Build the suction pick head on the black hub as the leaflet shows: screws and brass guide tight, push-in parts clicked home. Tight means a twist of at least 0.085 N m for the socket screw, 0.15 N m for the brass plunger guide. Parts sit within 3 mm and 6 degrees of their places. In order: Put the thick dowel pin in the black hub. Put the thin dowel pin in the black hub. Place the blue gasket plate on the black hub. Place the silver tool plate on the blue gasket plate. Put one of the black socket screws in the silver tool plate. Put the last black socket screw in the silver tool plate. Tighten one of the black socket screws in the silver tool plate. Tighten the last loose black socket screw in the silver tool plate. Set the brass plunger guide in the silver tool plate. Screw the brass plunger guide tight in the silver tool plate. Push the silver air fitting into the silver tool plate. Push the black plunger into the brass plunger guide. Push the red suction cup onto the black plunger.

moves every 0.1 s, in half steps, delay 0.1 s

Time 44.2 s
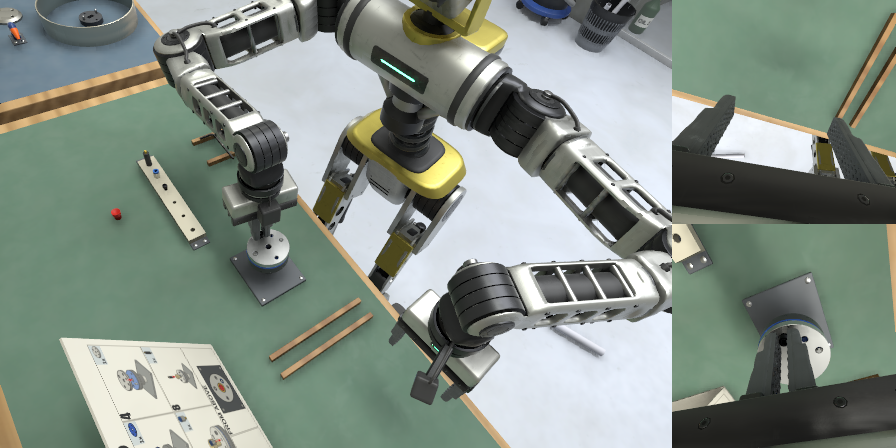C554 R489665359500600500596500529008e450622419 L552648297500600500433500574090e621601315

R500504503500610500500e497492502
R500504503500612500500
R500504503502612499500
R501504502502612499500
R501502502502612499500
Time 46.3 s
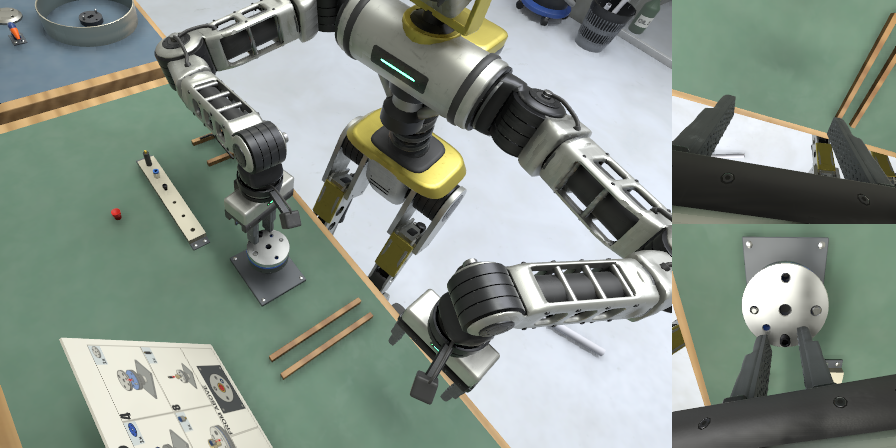C554 R489665359500600500438500422026e451622419 L552648297500600500433500574090e621601315

R498468501498450501500
R488468507498426501500e488462507
R476478514500412500500e479456522
R465494523500404500500
R458506528500402500500
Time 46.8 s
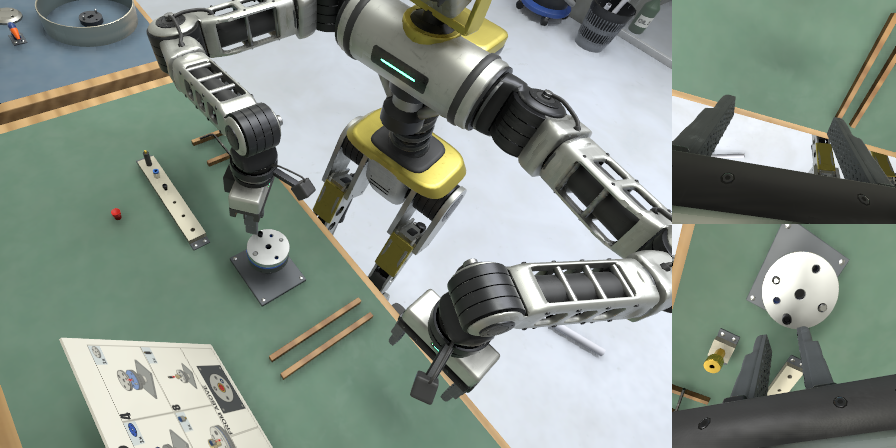C554 R485659362500600499501499400026e447615423 L552648297500600500433500574090e621601315

R455514533501402502500
R454514532501402502500
R455516530500400500500
R457516529500400500500
R455516530501402502500
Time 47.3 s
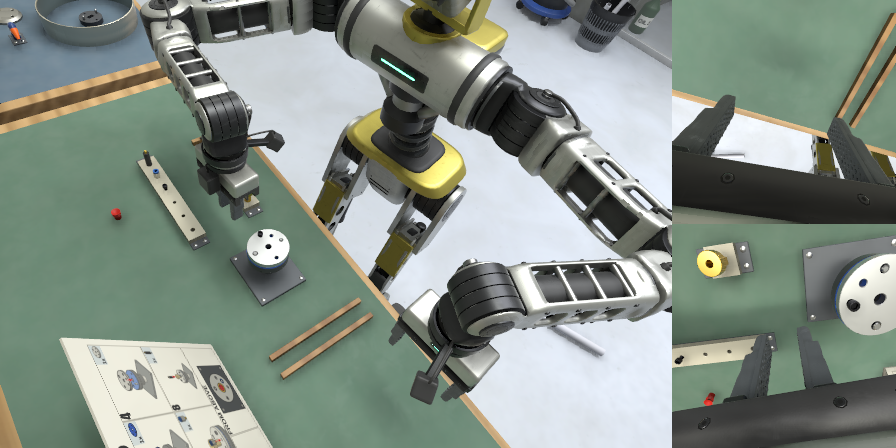C554 R473663370500600500580500440026e441615435 L552648297500600500433500574090e621601315

R455516530501402502500
R455516530500402500500
R455518530500402500500
R455518530500400500500
R455516530501400502500
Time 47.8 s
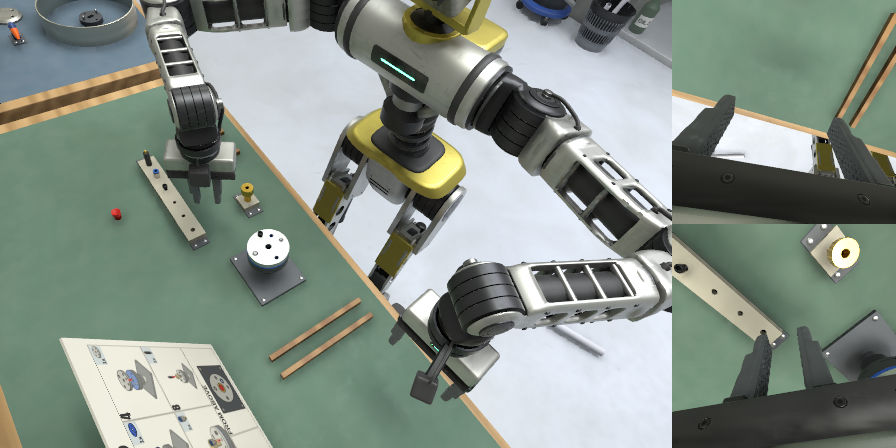C554 R461668379500600500596500527026e438616447 L552648297500600500433500574090e621601315

R454514529501402502500
R455516527500402500500
R455516530500402500500
R456516532500400500500
R455516530500400500500
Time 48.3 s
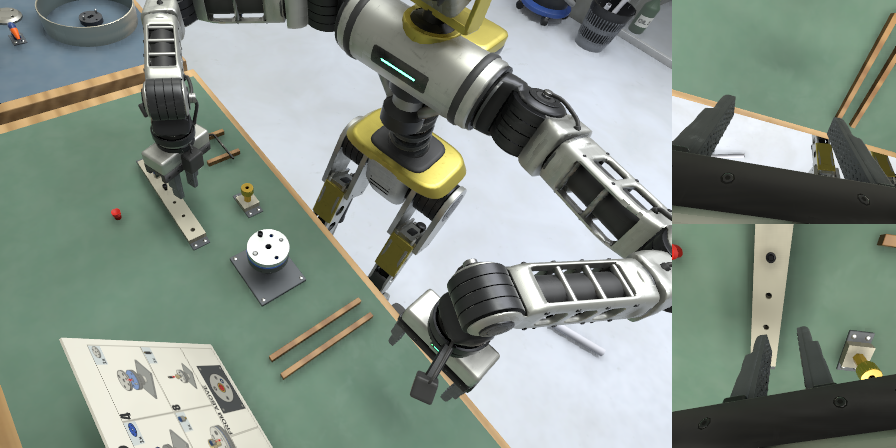C554 R448672387500600500537500593026e437616458 L552648297500600500433500574090e621601315

R455518530501402502500
R457518529501402502500
R460518527500404500500
R469520519500418500500
R481526512500436500500
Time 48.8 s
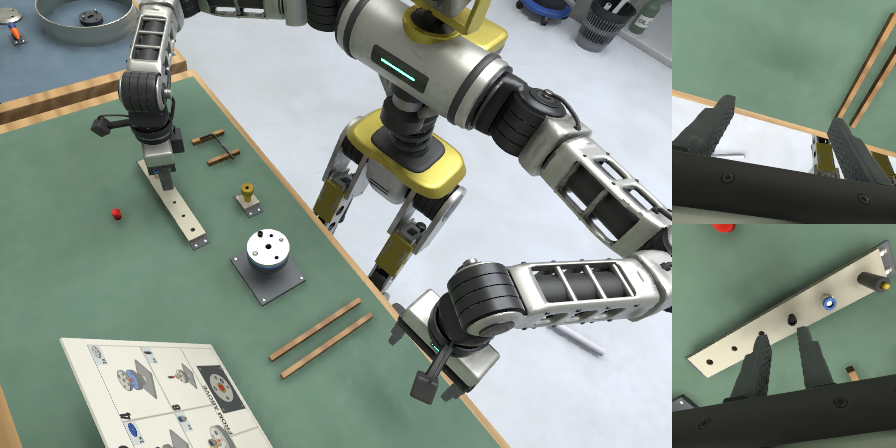C554 R438677394500600500454500589026e438616466 L552648297500600500433500574090e621601315

R491530507501462502500
R497528502
R500516500
hold
hold
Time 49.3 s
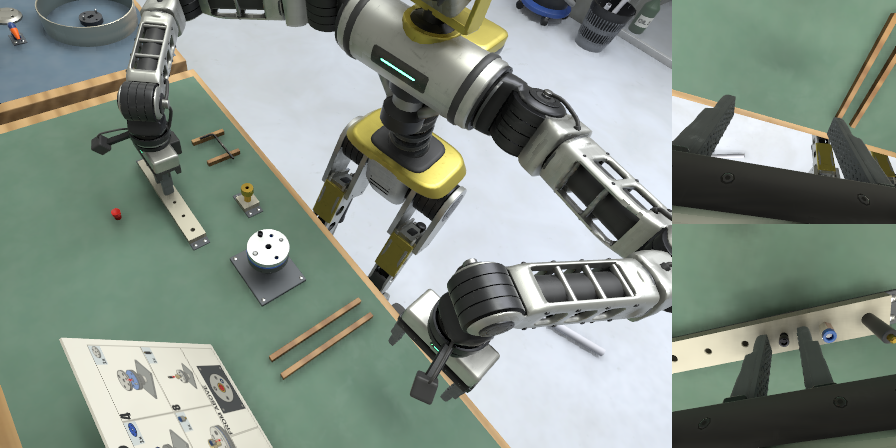C554 R437682395500600500439500580026e438618466 L552648297500600500433500574090e621601315

R500500500500500500474
hold
hold
hold
R500498500
R500482500
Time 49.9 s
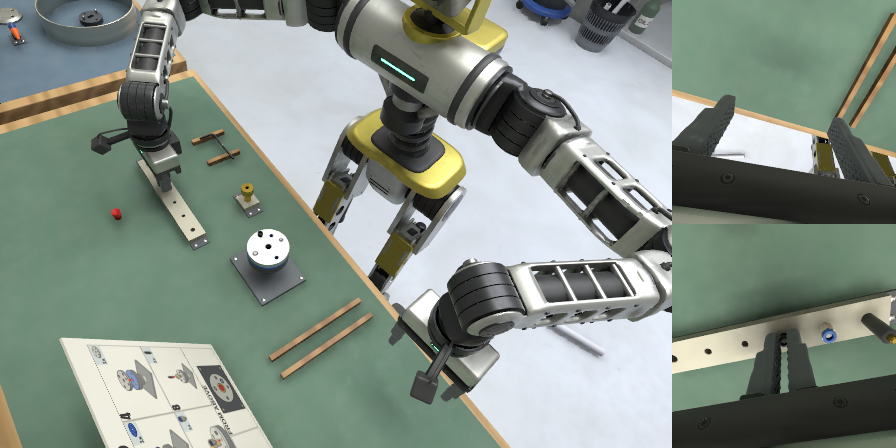C554 R437682395500600500439500580008e438618466 L552648297500600500433500574090e621601315

R503464498
R513458490500488500500
R528460478500476500500
R553464461500464500500
R574464445500456500500
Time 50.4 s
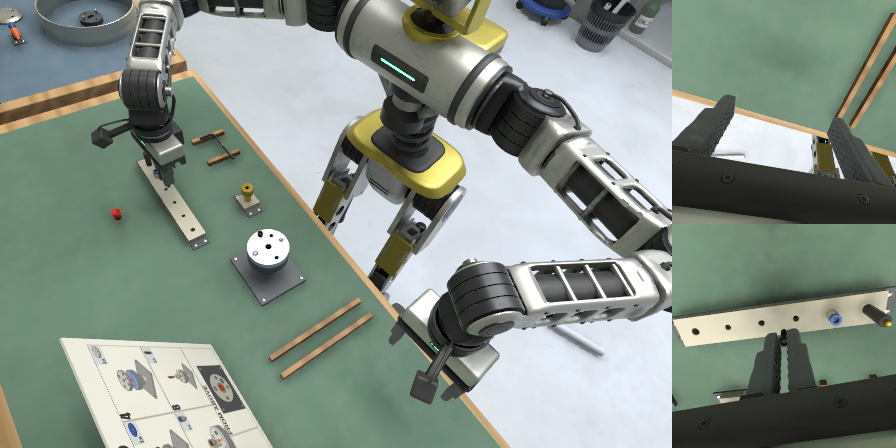C554 R443672390500600500427500569008e437615462 L552648297500600500433500574090e621601315

R583466437500452500500
R583466434502452499500
R585464436502452499500e510480413
R586464435500454500500e516478414
R585464436500454500500
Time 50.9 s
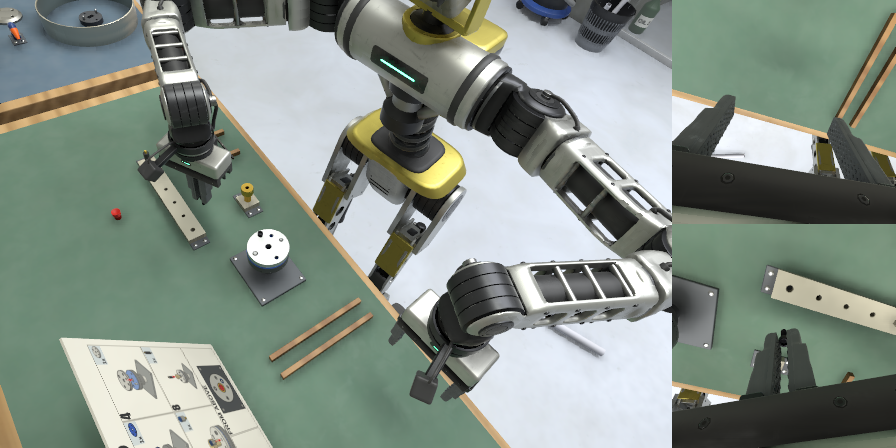C554 R465662373500600500405500531008e439612440 L552648297500600500433500574090e621601315

R585464436499452498500
R586466435499452498500
R586470435500452500500
R583478434498452501500
R578486441497454500500
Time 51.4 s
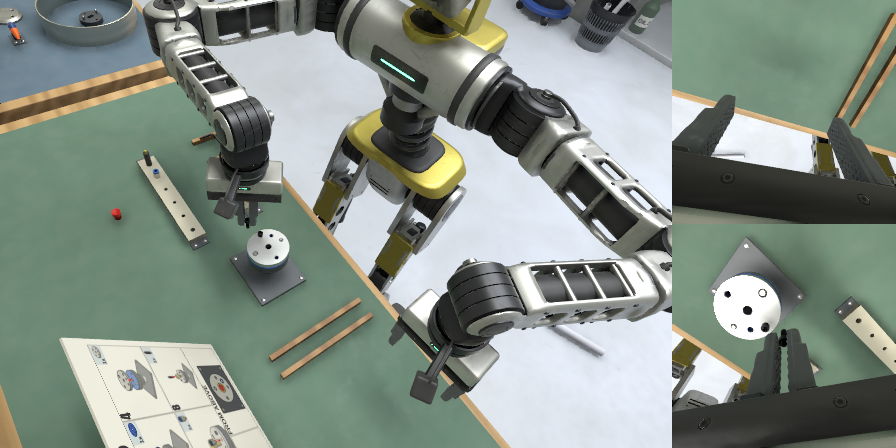C554 R488654355500600500401500486008e451607416 L552648297500600500433500574090e621601315

R558498457499462498500
R535510473500470500500
R517522486500484500500
R506524495
R502516499
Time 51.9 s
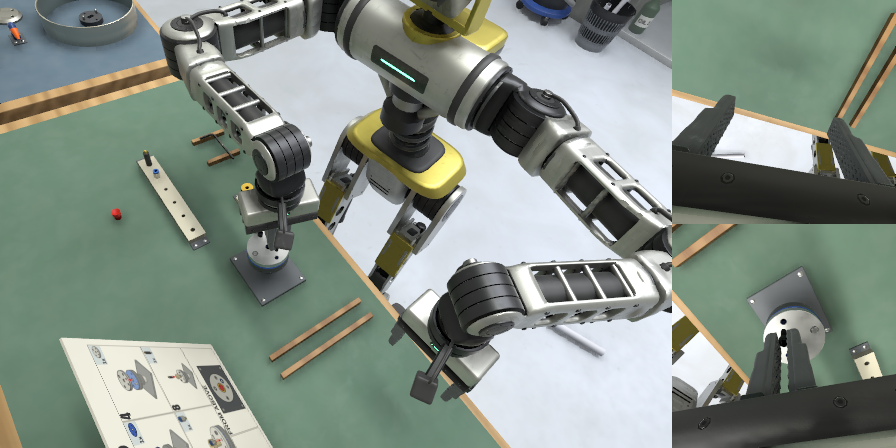C554 R498657348500600500407500464008e457608408 L552648297500600500433500574090e621601315

hold
hold
hold
R500510500
R500518500
R498520501
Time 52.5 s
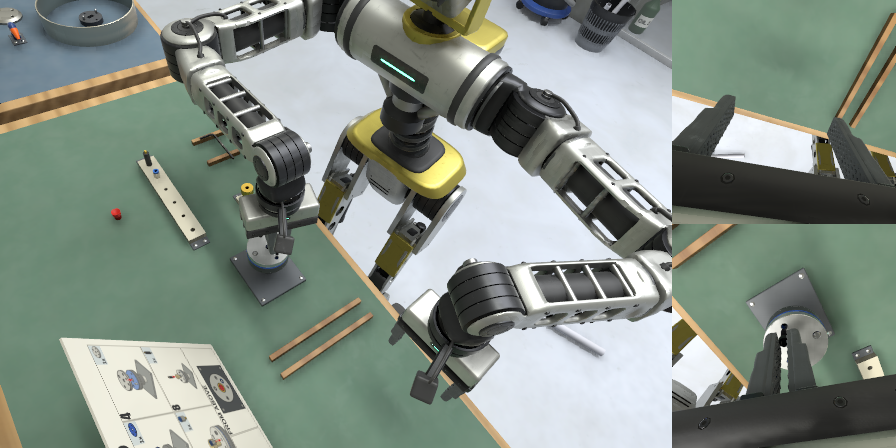C554 R498660348500600500407500464008e457610408 L552648297500600500433500574090e621601315

R499516498
R499514498
R500514500
R500516500
R500514500
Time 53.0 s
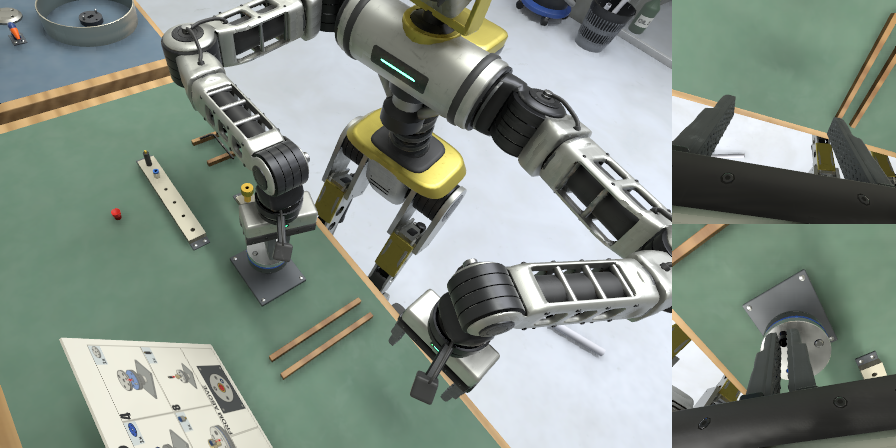C554 R497664348500600500407500464008e457612408 L552648297500600500433500574090e621601315

R500508500
hold
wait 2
R500504500500506500500
R500504500500544500500
R500504500500588500500
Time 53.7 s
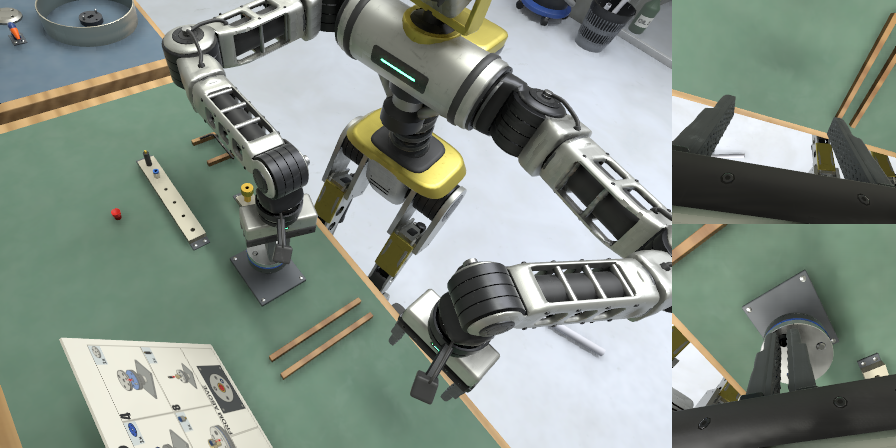C554 R498665348500600500405500469008e457612408 L552648297500600500433500574090e621601315

R500504500500608500500
R500504500500610500500
R500504500500612500500
R500504500500612500500
R500504500500612500500
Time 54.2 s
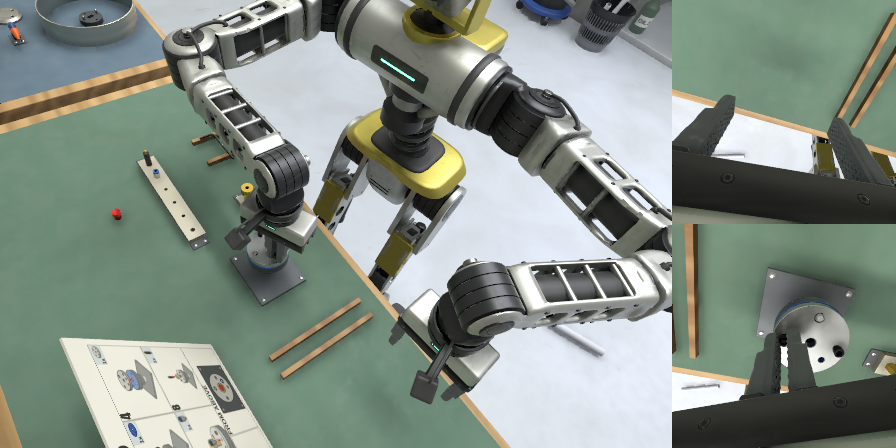C554 R497665348500600500422500562008e457613408 L552648297500600500433500574090e621601315

R500504500499612498500
R500504500499612498500
R500504500499612498500
R500504500500612500500
R500504500500612500500
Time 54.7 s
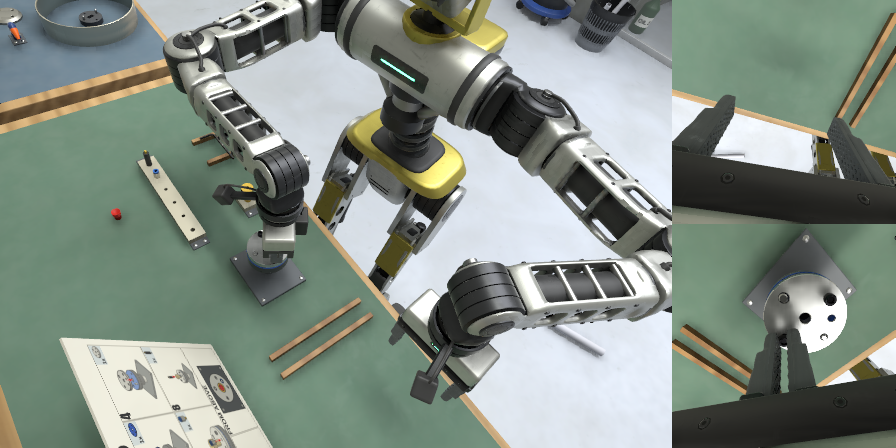C554 R497665348500600500513500599008e458615408 L552648297500600500433500574090e621601315

R500504500499612498500
R500504500499612498500
R500504500502612499500e503516500
R500504500502612499500
R500504500500612500500
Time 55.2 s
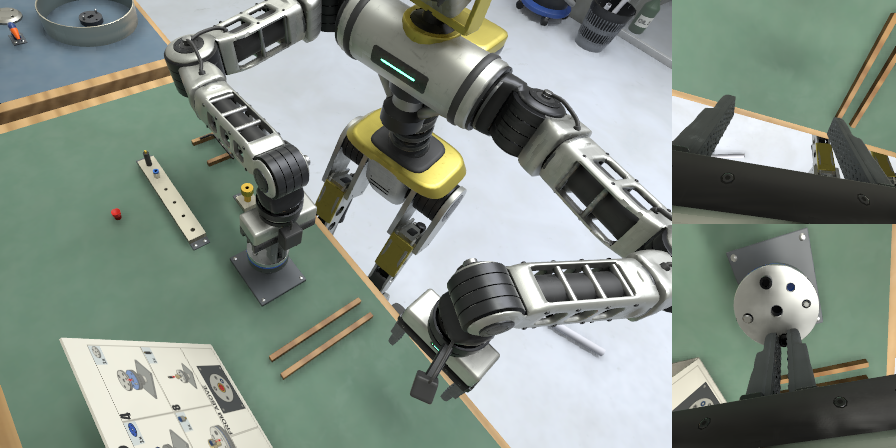C554 R498665348500600500592500540008e458618408 L552648297500600500433500574090e621601315

R500504500500612500500
R500504500500612500500
R500504500500612500500
R500504500499612498500
R500504500500612500500
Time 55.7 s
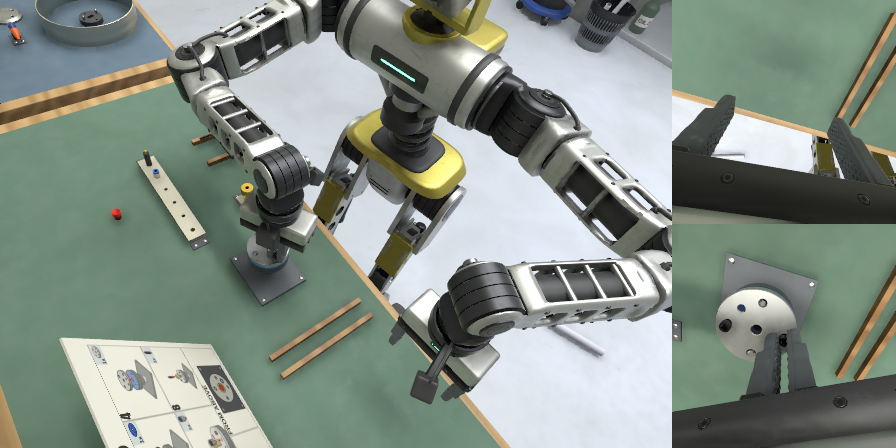C554 R498665348500600500582500442008e459620408 L552648297500600500433500574090e621601315

R500504500500612500500
R500504500500612500500e498498501
R500504500500612500500
R500504500500612500500
R500504500499612498500
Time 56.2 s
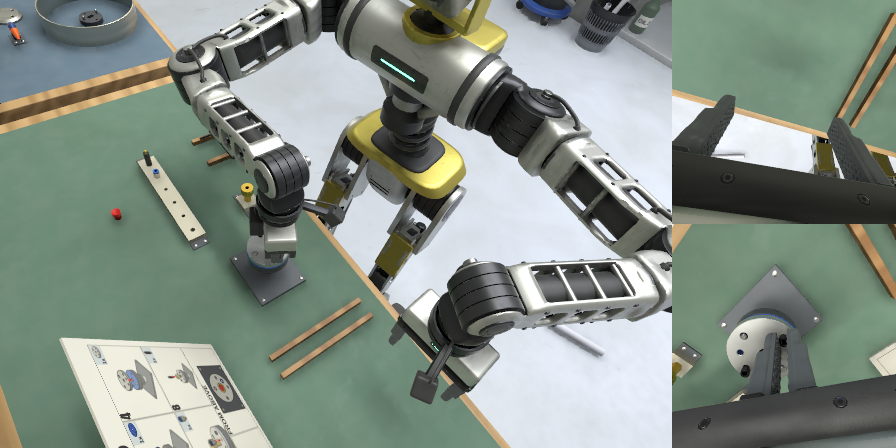C554 R498665348500600500492500400008e459621408 L552648297500600500433500574090e621601315

R500504500499604498500
R498502501502566499500
R498502501502526499500
R500502500500506500500
hold
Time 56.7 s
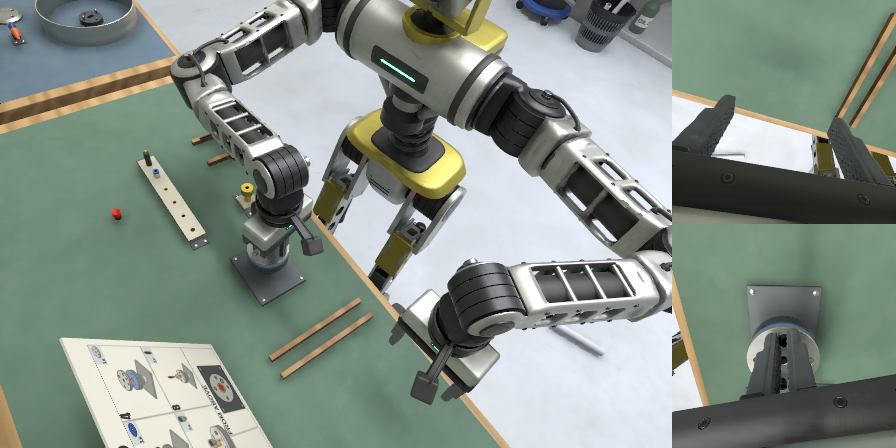C554 R498665348500600500437500422008e459623408 L552648297500600500433500574090e621601315

R500502500500500500514
R498502501500500500510
hold
R500500500
R502500499500492500500
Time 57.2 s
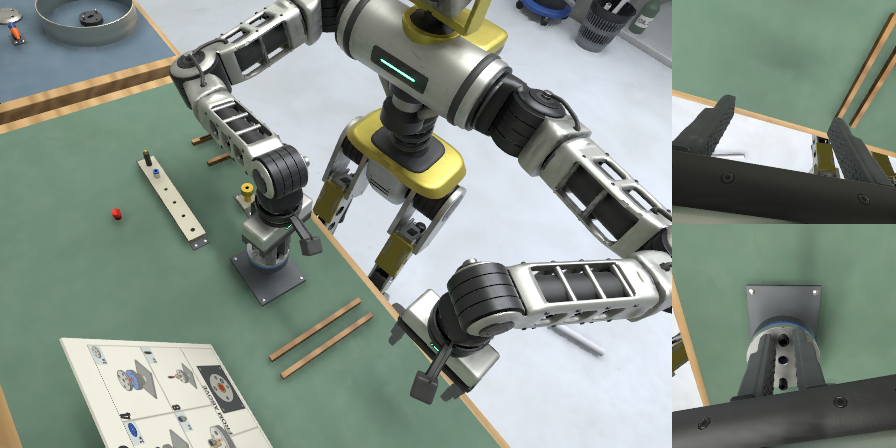C554 R497665348500600500437500422018e459623408 L552648297500600500433500574090e621601315

R502500499500456500500
R500500500500416500500
R498500501500398500500
R500500500500394500500
R499500498500394500500
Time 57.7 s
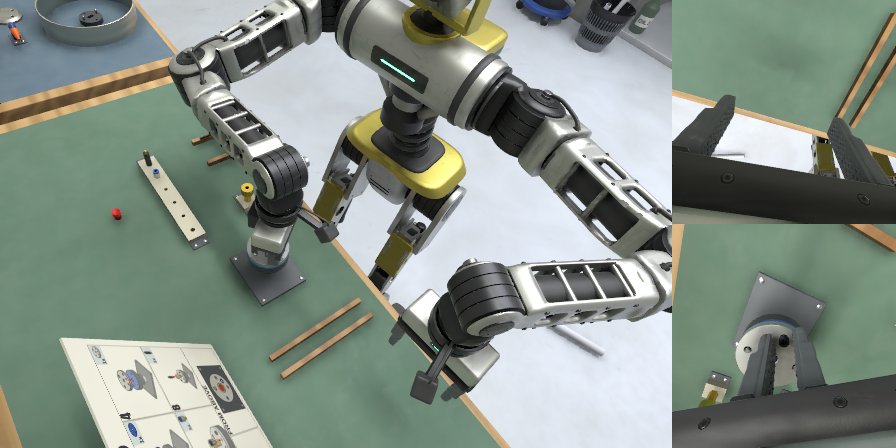C554 R497665348500600500493500400018e458621408 L552648297500600500433500574090e621601315

R499498498500394500500
R500500500500392500500
R500500500498392501500
R500500500498394501500
R501500502500394500500
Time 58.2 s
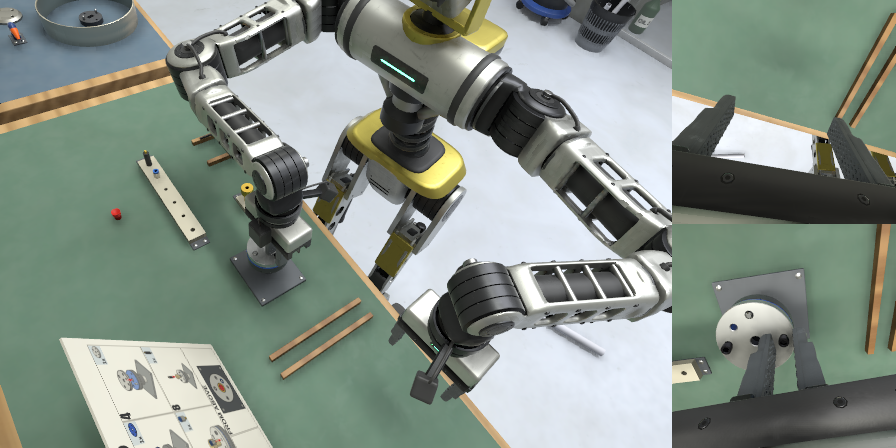C554 R497665348500600500580500440018e458618408 L552648297500600500433500574090e621601315

R500500500500392500500
R499498498500392500500
R500498500500394500500
R501500502500394500500
R500500500500394500500
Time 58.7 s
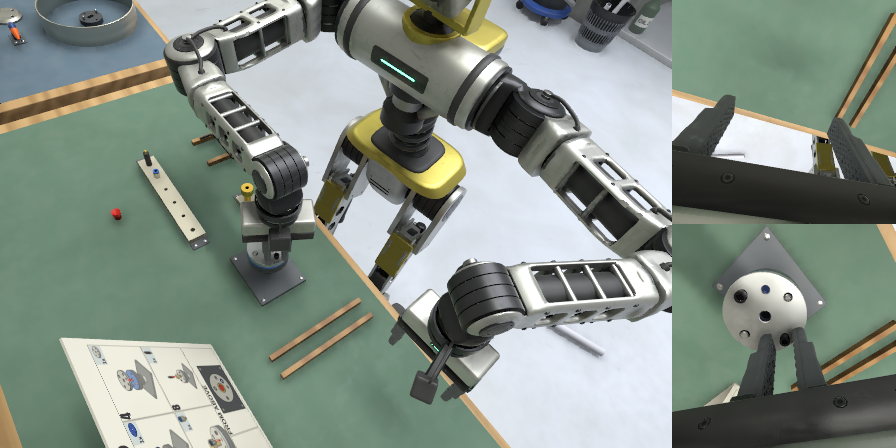C554 R497665348500600500594500535018e457615408 L552648297500600500433500574090e621601315

R500500500500392500500
R502500499498392501500
R500500500498394501500
R500500500501394502500
R500500500501394502500
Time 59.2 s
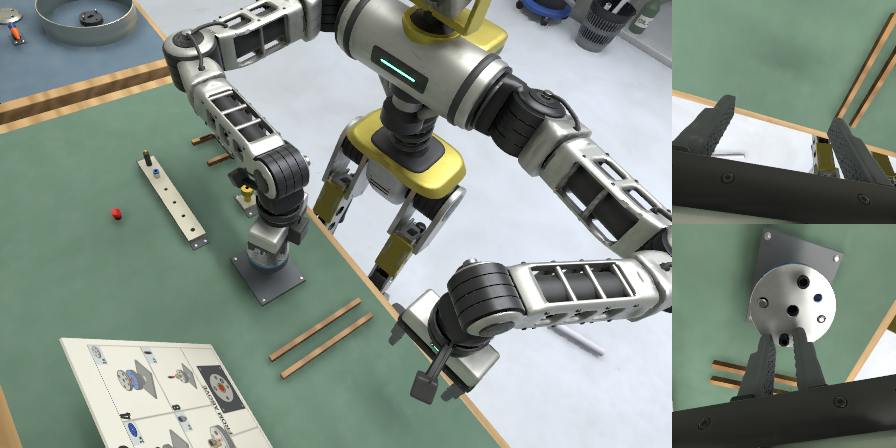C554 R497665348500600500522500598018e457613408 L552648297500600500433500574090e621601315

R500500500500392500500
R500500500500392500500
R500500500500394500500
R500500500500394500500
R500498500500394500500
